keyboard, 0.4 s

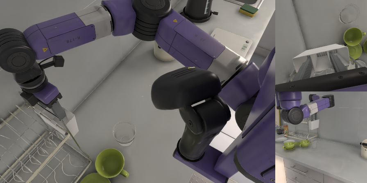R -273 582 339, 0 100 0, 83 0 -55, 50. Camera 1687, -1 82 58, 100 1 0

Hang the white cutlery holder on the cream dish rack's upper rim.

> f7 x10
